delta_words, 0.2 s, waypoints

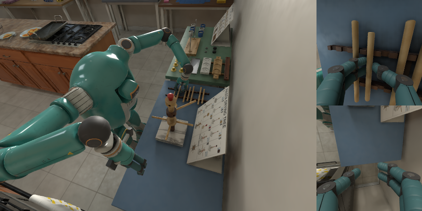R -138 523 163, 17 98 -5, 93 -18 -31, 34, tips 0 -26 146, 12 25 146, -12 25 147. L 85 878 865, -24 97 7, 92 25 -30, 7, tips 0 13 145, 12 -11 147, -12 -12 146. Base. Camera 902, -8 77 63, 100 10 0

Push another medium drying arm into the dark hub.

R close 1t500500500i500500500m500499500 L right 2 up 18 near 4 tipnear 1 cw 1 close 7t500490496i500508497m500507497
